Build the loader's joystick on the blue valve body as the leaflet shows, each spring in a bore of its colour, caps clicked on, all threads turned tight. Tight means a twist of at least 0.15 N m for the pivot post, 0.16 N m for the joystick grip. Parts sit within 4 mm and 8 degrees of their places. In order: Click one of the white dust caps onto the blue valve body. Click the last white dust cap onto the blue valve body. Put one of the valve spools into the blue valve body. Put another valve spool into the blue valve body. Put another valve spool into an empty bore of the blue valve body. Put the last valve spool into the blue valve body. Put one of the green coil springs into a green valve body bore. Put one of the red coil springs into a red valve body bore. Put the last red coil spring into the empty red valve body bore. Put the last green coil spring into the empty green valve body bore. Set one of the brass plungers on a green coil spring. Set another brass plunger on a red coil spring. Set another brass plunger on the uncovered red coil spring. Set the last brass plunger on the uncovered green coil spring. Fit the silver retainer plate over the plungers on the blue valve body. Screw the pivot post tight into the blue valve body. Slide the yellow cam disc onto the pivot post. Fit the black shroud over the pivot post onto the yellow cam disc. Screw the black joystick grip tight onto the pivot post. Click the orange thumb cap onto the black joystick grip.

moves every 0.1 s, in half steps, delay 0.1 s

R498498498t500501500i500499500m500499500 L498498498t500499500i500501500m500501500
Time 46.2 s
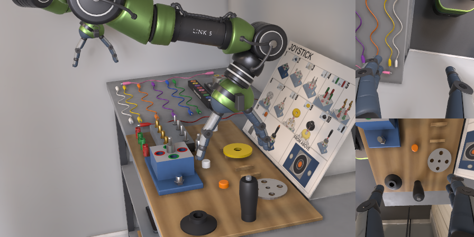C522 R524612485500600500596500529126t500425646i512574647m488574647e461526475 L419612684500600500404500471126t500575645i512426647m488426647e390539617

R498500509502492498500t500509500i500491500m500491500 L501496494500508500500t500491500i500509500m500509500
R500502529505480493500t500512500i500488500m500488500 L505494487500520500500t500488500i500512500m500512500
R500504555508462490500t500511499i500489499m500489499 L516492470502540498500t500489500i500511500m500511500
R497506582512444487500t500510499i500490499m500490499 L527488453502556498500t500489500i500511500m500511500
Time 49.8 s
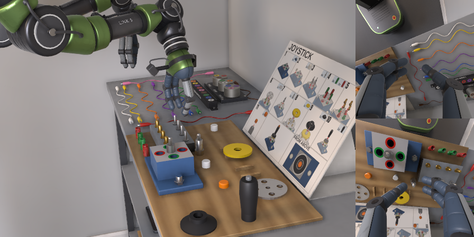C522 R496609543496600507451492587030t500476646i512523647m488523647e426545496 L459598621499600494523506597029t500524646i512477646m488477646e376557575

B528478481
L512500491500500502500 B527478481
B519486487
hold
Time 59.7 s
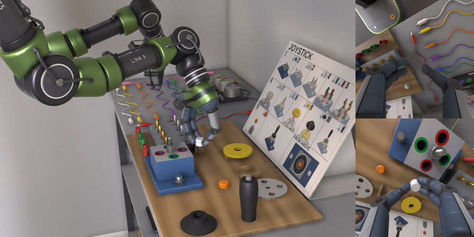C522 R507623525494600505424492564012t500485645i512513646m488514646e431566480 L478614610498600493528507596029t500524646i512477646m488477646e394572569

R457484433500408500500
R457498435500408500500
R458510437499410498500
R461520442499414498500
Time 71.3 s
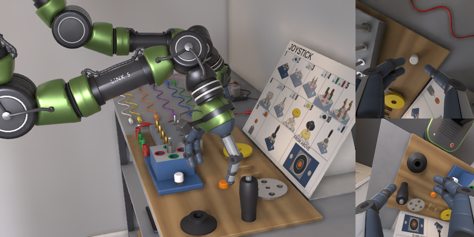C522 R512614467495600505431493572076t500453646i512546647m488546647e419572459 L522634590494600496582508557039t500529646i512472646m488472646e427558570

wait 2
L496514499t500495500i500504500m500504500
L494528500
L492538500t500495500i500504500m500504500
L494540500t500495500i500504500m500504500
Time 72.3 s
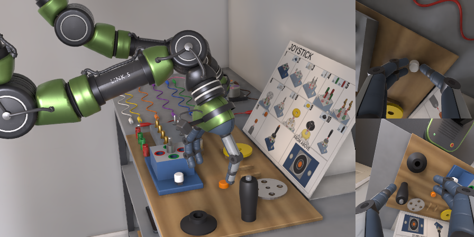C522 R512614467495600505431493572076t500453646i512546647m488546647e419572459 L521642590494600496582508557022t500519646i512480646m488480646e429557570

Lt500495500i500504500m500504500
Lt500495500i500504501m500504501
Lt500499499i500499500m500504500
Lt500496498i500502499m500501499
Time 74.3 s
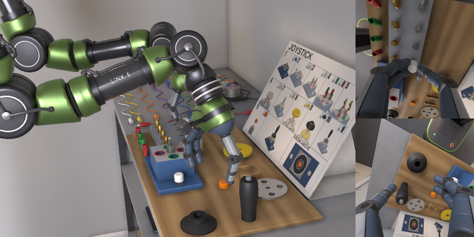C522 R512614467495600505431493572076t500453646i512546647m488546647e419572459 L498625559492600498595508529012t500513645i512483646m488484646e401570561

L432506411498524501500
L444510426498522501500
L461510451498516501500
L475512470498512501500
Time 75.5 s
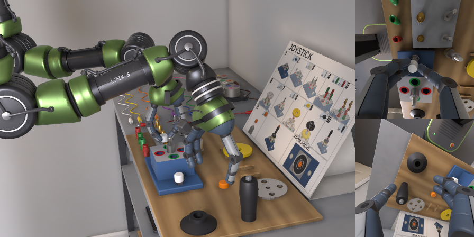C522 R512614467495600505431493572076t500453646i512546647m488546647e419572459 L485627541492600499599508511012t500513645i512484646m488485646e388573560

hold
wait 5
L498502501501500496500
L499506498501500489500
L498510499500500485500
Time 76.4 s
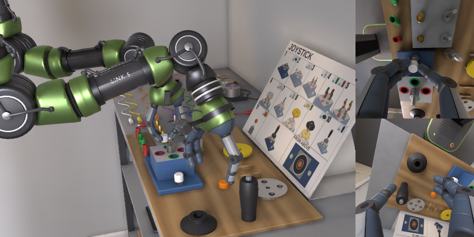C522 R512614467495600505431493572076t500453646i512546647m488546647e419572459 L486627541492600499599508511012t500514646i512484646m488485646e388573560

L498512499
L498512499500500494500
L498514501
L498514501
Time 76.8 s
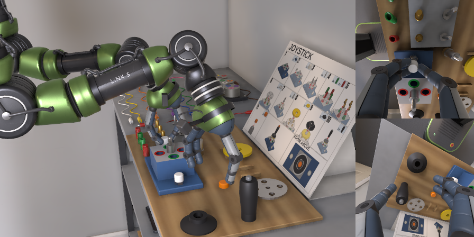C522 R512614467495600505431493572076t500453646i512546647m488546647e419572459 L486629541499600500599501511012t500514646i512484646m488485646e385573560

L498514501
L498514501
L498514501
L498514501
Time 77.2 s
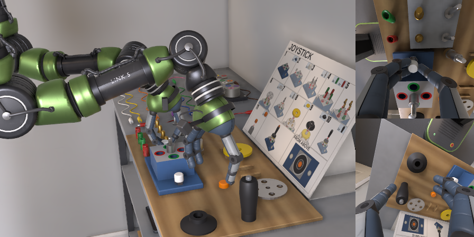C522 R512614467495600505431493572076t500453646i512546647m488546647e419572459 L486632541499600500599501511012t500514646i512484646m488485646e385573560

L498514501
L498514501
L498514501
L498512501
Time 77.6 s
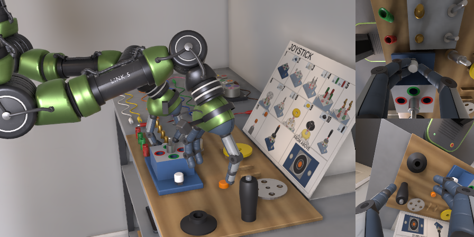C522 R512614467495600505431493572076t500453646i512546647m488546647e419572459 L486635541499600500599501511012t500514646i512484646m488485646e385573560

L498510499
L498506499
L498504501
L498502501
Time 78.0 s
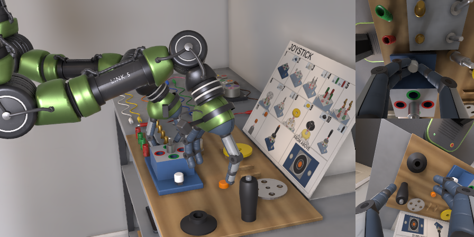C522 R512614467495600505431493572076t500453646i512546647m488546647e419572459 L486637541499600500599501511012t500514646i512484646m488485646e385573560

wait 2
Lt500494498i500506498m500504499
Lt500499500i500501500m500501500
Lt500501500i500499500m500499500
Lt500503500i500498500m500497500
L498500501t500504500i500496500m500496500
Lm500496500
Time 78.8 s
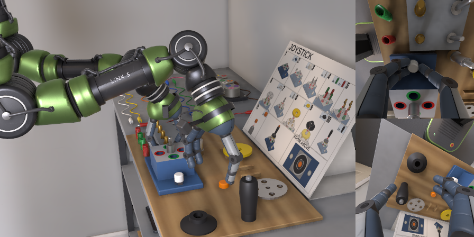C522 R512614467495600505431493572076t500453646i512546647m488546647e419572459 L486637541499600500599501511017t500516646i512482646m488483646e385573560

L498494501t500503500i500497500
L498490501t500503499i500501500m500499500
L496482501i500501500
L496476501499500502500
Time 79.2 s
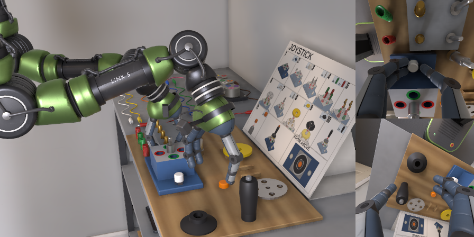C522 R512614467495600505431493572076t500453646i512546647m488546647e419572459 L486636541499600500599501511023t500520646i512480647m488480646e385573560

L494474502
L494478502499500504500
L496484501
hold
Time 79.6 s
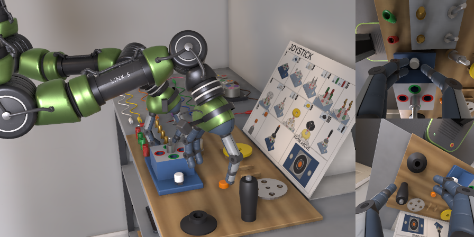C522 R512614467495600505431493572076t500453646i512546647m488546647e419572459 L485632541497600499599503511024t500521645i512480646m488480646e385573560

hold
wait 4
Lt500496500i500505500m500504500
L496500499
Lt500496500i500505500m500504500
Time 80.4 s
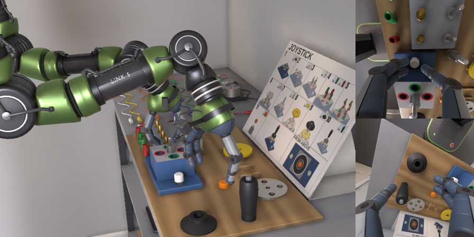C522 R512614467495600505431493572076t500453646i512546647m488546647e419572459 L485632541497600499599503511022t500520645i512481647m488481646e385573560

Lt500496500i500505500m500504500
Lt500496500i500505500m500504500
L498500501t500496500i500505500m500504500
Lt500496500i500505500m500504500
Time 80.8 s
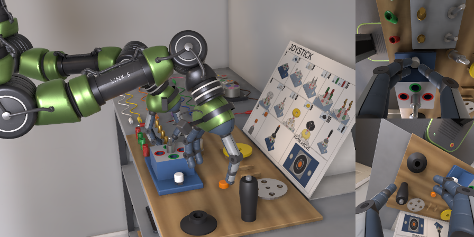C522 R512614467495600505431493572076t500453646i512546647m488546647e419572459 L485632541497600499599503511011t500515645i512488647m488486646e385573560

Lt500496500i500505500m500504500
L498500501t500496500i500505500m500504500
L498502501t500496500i500504500m500504500
L498506501t500496500m500504500
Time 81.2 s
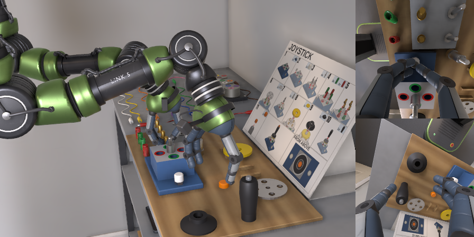C522 R512614467495600505431493572076t500453646i512546647m488546647e419572459 L485632541497600499599503511001t500510645i512493647m488490646e385573560

L498510501t500496500m500504500
L496512501t500498499i500503499m500502499
L494516500t500491495i500509496m500507497
L492520500t500483491i500515493m500513494
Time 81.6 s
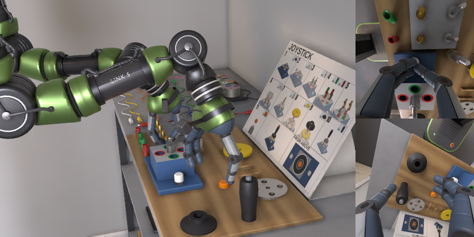C522 R512614467495600505431493572076t500453646i512546647m488546647e419572459 L485633541497600499599503511000t500506645i512495647m488494646e385573560

L490524501t500481489i500516492m500515493
L490526501m500514493
L490528501
L490530501
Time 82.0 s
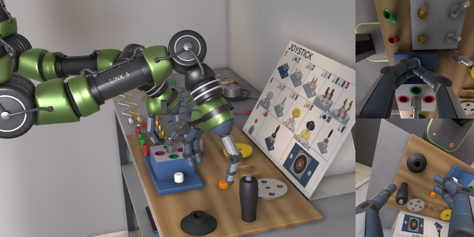C522 R511614467495600505431493572076t500453646i512546647m488546647e419572459 L485634541498600499599502511000t500502642i512500644m488498644e385573560

L490532501m500512494
hold
hold
hold
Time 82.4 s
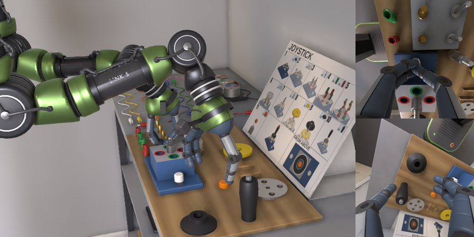C522 R511614467495600505431493572076t500453646i512546647m488546647e419572459 L484634541498600500599502511000t500502642i512500644m488498644e385573560

R502494501500486500500 L496520501t500487493i500511495m500510496
R502484501500472500500 L501512502t500498498i500500499m500501499
R502470501500454500500 L502498501t500510502i500489502m500490502
R500458500500442500500 L501486502t500515504i500485503m500487503
R500454500500440500500 L498476501t500513504m500488503
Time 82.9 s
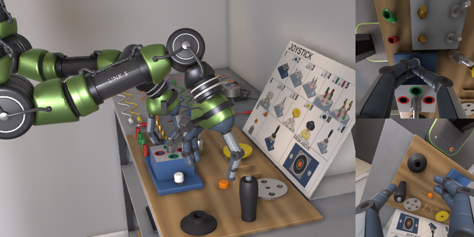C522 R512612467495600505423493563076t500453646i512546647m488546647e418572459 L485634541497600500599503511000t500504642i512498643m488496644e385573560

R498456501500444500500 L499470502t500510503
R496468499500456500500 L502466506498492501500t500503501
R496480501500470500500 L511464516496480501500
R498490501500484500500 L526464532494464502500
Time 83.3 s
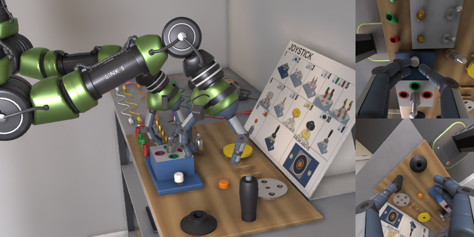C522 R512605467493600502407493535076t500453646i512546647m488546647e417572458 L485630541497600499599504512015t500517646i512485646m488485646e385573560

L543468548490452503500
L555476562488442503500
L558486567488438501500
L551492563490442501500
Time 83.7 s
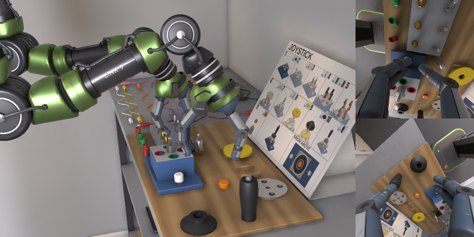C522 R512604467493600502404493529076t500453646i512546647m488546647e417572458 L491625548496600493593506535015t500517646i512485646m488485646e392572560

L541496551492452500500
L526496534496466499500
L514498519498478499500
L507498509499488498500
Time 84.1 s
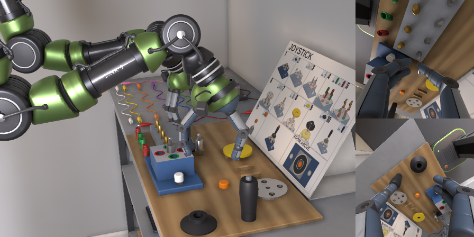C522 R512604467493600502404493529076t500453646i512546647m488546647e417572458 L499624557498599487579509560015t500517646i512485646m488485646e400571561

L501500504
L498500501500496500500
hold
hold
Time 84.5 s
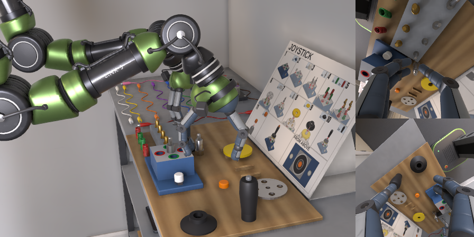C522 R512604467493600502404493529076t500453646i512546647m488546647e417572458 L500624558500599486576509565015t500517646i512485646m488485646e400570561

hold
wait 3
L498514501
L498528501
L498538501
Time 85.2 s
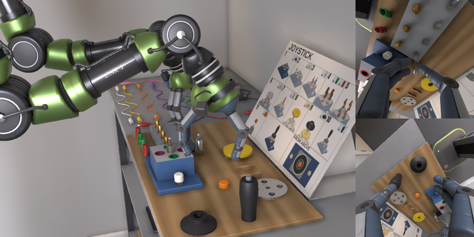C522 R512604467493600502404493529076t500453646i512546647m488546647e417572458 L500624558500599486575509565015t500517646i512485646m488485646e401570561

L498538501
L496532501
L498524501
L498514501
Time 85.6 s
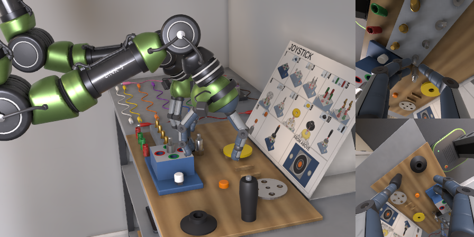C522 R512604467493600502404493529076t500453646i512546647m488546647e417572458 L500631558499599486575509565015t500517646i512485646m488485646e401570561

hold
hold
hold
Lt500495500i500504500m500504500
Lt500494500i500505500m500505500
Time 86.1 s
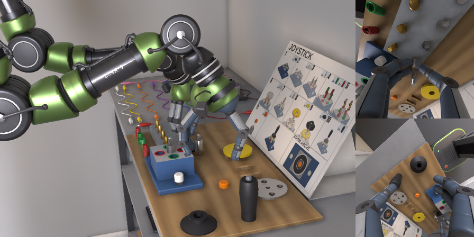C522 R512604467493600502404493529076t500453646i512546647m488546647e417572458 L500632558500599486575509565015t500517646i512485646m488485646e401570561

Lt500494500i500505500m500505500
Lt500494500i500505500m500505500
Lt500494500i500505500m500505500
Lt500499500i500502500m500505500
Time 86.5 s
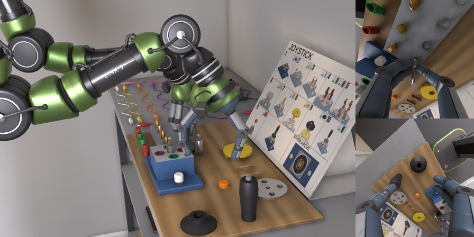C522 R512604467493600502404493529076t500453646i512546647m488546647e417572458 L500632558500599486575509565003t500510646i512490647m488490647e401570561

Lt500497499i500502499m500501500
Lt500494497i500505498m500502499
Lt500492496i500506497m500502498
hold
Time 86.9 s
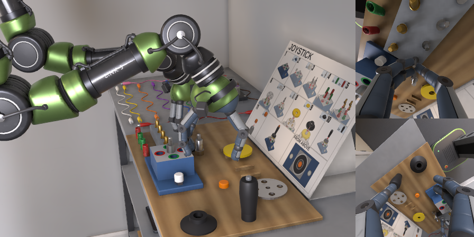C522 R512604467493600502404493529076t500453646i512546647m488546647e417572458 L500632558500599486575509565000t500508646i512490647m488494646e401570561

Lt500494498i500507497m500502499
hold
hold
L498488499
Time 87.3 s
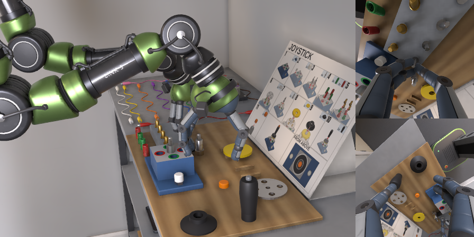C522 R512604467493600502404493529076t500453646i512546647m488546647e417572458 L500633558500599486575509565000t500506645i512490647m488495645e401570561

L498478499
L498462499
L497452497
L502442479
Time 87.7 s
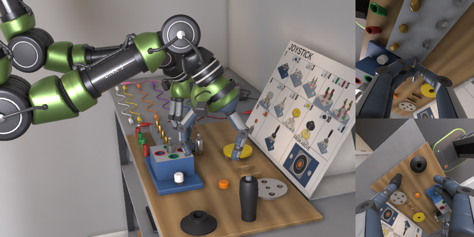C522 R512604467493600502404493529076t500453646i512546647m488546647e417572458 L500630558500599486575509565000t500506645i512490647m488495645e400571561

L506440453498502501500
L510442418499502502500
L511446391
L510454371499500504500
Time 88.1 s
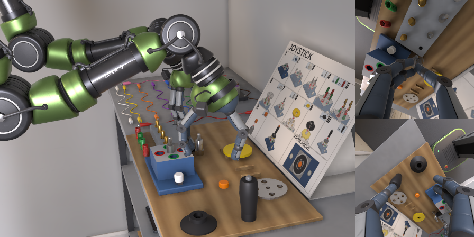C522 R512604467493600502404493529076t500453646i512546647m488546647e417572458 L501620551499599486576510565000t500506645i512490647m488495645e402570559

L502462365
L489472364499500504500
L475484372
L460496399499500502500
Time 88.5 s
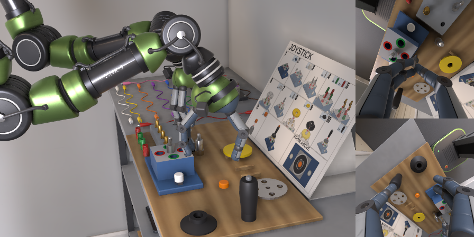C522 R512604467493600502404493529076t500453646i512546647m488546647e417572458 L502614529497599486575511565000t500506645i512490647m488495645e408567552

L450508431499500502500
L451512464
L461510486
L477506498
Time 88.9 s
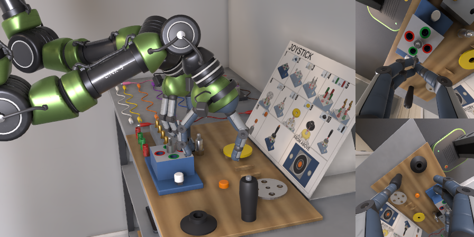C522 R512604467493600502404493529076t500453646i512546647m488546647e417572458 L495614515496599486575512565000t500506645i512490647m488495645e406568548

L486504502498500501500
hold
hold
hold
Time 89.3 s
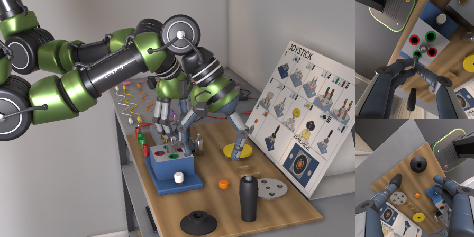C522 R512604467493600502404493529076t500453646i512546647m488546647e417572458 L492615515496599485575513565000t500506645i512490647m488495645e404569549

hold
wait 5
L498502501501500502500
L501506502503500503500
L501510502
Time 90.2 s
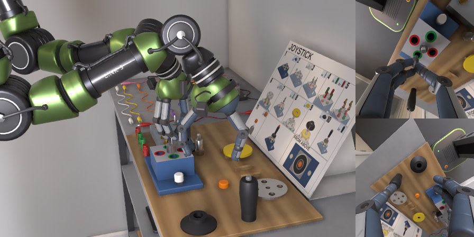C522 R512604467493600502404493529076t500453646i512546647m488546647e417572458 L492616515495599485575514565000t500506645i512490647m488495645e404569549

L501512502
L499512502
L499512502
L497512503
